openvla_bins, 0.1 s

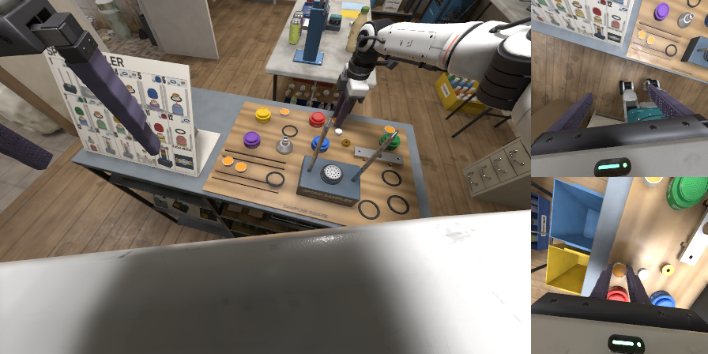R 265 -213 654, 0 50 87, -8 86 -50, 33. L -220 -35 228, 0 50 87, 99 -14 9, 128. Base. Head -6 60. Camera 488, 0 -50 -87

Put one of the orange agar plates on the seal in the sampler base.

128 126 124 128 128 128 57 128 128 128 128 128 128 255 128 128 128 128 128
